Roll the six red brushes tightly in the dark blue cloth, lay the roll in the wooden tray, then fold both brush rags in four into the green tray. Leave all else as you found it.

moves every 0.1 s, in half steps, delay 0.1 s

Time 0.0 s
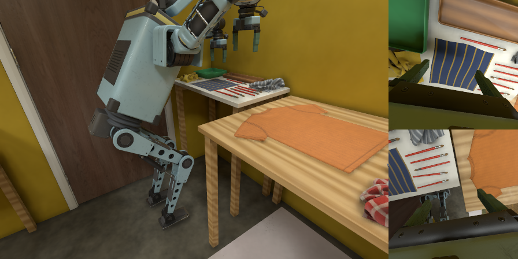C526 R556528488500600500553500415110e530472415 L536551590501600500554500416110e472518630

hold
B501498500
B504492500
B508484500
B512477500
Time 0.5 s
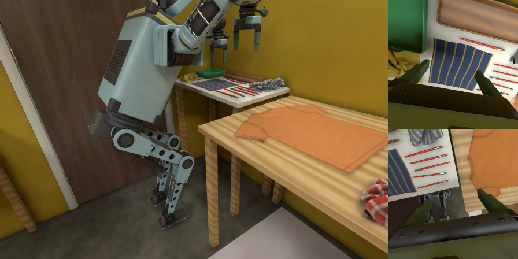C526 R557528487501600500553500415110e531472414 L537551590501600500554500416110e474518629

B514472500
B515469500
B516469501
B515471501
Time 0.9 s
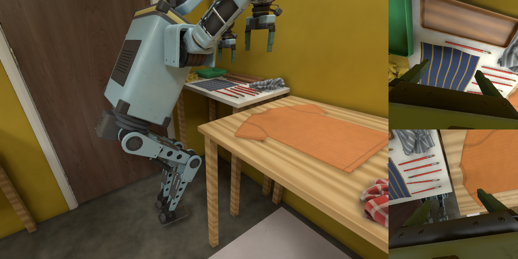C526 R570528480500600500553500415110e543472408 L550551582501600500554500416110e485518623

B513475500
B509482500
B505489500
hold
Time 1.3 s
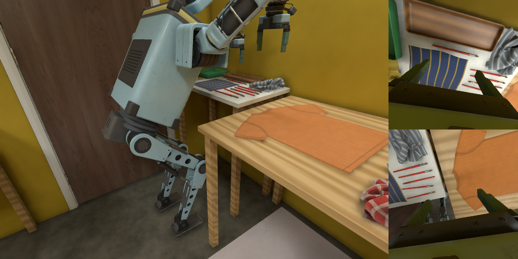C526 R580529474500600500553500416110e554472401 L560552576500600500554500416110e495518616

hold
hold
hold
hold
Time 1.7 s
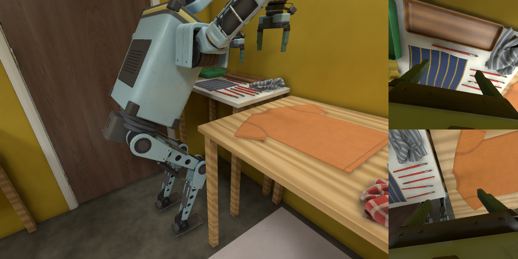C526 R580528474500600500553500415110e554472401 L559551577501600500554500416110e496518616

hold
hold
L500502500
R500502500e503492500 Le497496500
Re503486500 Le497490500
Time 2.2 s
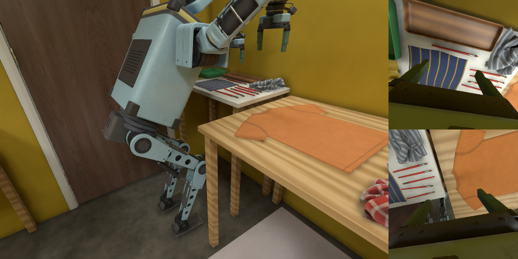C526 R580528474500600500553500415110e554472401 L559552576501600500554500416110e496518616

Re503482500 Le496488501
Re503482500 Le496490501
Re506478500 L500502500e494486500
Re506476500 Le494486500
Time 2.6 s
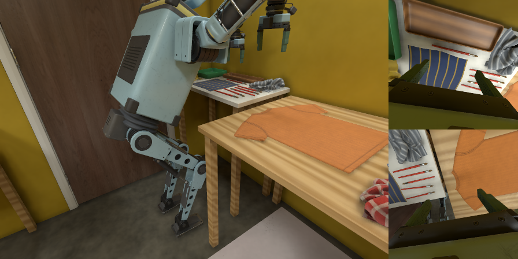C526 R580528474500600500554500416110e555469401 L560552576501600500554500416110e495515616

R501502502e507472502 Le494484500
Re507470502 Le493482498
Re505466503 Le493478498
Re507466505 Le493478498
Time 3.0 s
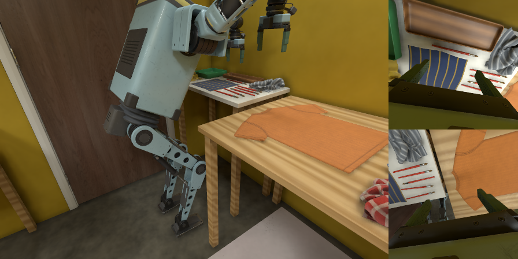C526 R580528474500600500554500416110e556463401 L560552576501600500554500416110e494511615

Re507466505 Le493478495
Re508464506 L500502500e493478495
Re508462509 Le492476494
Re508460509 Le494474492
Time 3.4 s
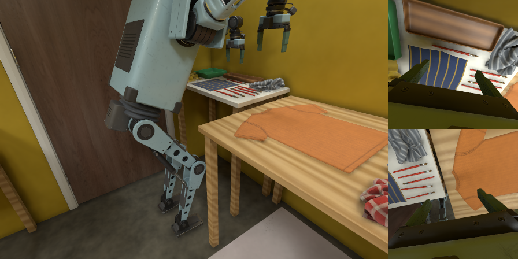C526 R580529474500600500554500416110e558455402 L559552576501600500554500416110e493506615

Re507460512 Le492472491
Re507460512 Le493472488
Re509460514 Le491472486
R501500502e509458516 Le491470484
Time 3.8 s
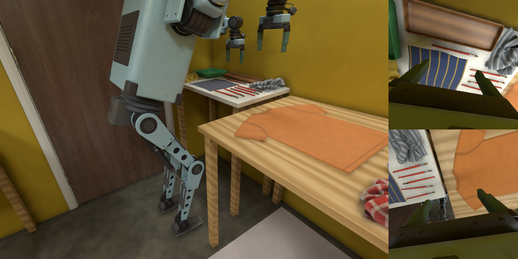C526 R580529474500600500554500416110e560444405 L560552576500600500554500416110e491499612

R501498502e506462516 L500500500e491470484
Re503470513 Le493476485
Re502476512 L499500498e494482487
R500498500e501480507 L500496500e495484488
